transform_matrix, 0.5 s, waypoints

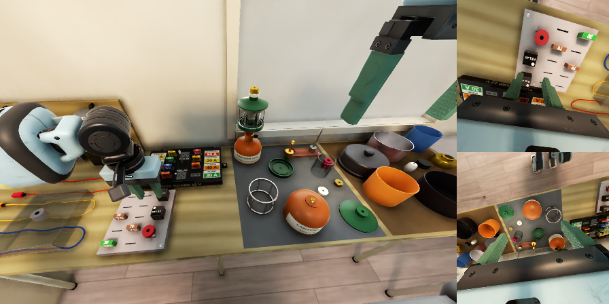R 365 -231 362, 0 0 -100, 0 100 0, 110. L 456 188 85, 1 -1 -100, 1 100 -1, 39. Base. Camera 211 -7 452, 73 -6 -68, -8 -100 0
right matrix: -1.000 0.000 -0.001 0.365 0.000 1.000 0.001 -0.231 0.001 0.001 -1.000 0.362; gripper: 0.110
left matrix: -1.000 0.008 0.005 0.456 0.008 1.000 -0.009 0.188 -0.005 -0.009 -1.000 0.085; gripper: 0.039
base: 0.000 0.000 0.000

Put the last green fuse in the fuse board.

right matrix: -1.000 0.000 0.000 0.365 0.000 1.000 0.000 -0.231 0.000 0.000 -1.000 0.362
left matrix: -1.000 0.008 0.004 0.370 0.008 1.000 -0.001 0.268 -0.004 -0.001 -1.000 0.076
